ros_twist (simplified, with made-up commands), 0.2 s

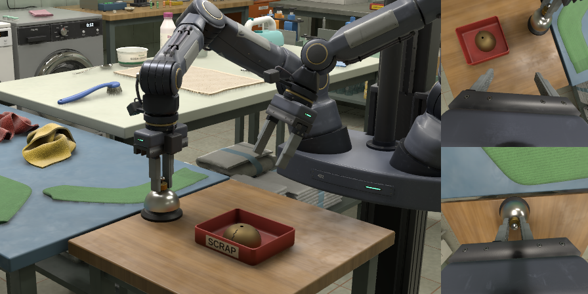R 610 -234 69, 0 0 -100, -99 11 0, 23. L 476 -54 131, 40 -24 -88, -52 -85 0, 90. Camera 1676 624 581, -79 -53 -30, -56 83 2

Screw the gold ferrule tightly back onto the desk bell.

right_twist: {linear: {x: 0.001, y: 0.001, z: -0.002}, angular: {x: -0.02, y: 0.03, z: -2.08}}
right_gripper: {position: 0.012}
left_twist: {linear: {x: 0.000, y: 0.000, z: 0.000}, angular: {x: 0.00, y: 0.00, z: 0.00}}
left_gripper: {position: 0.090}
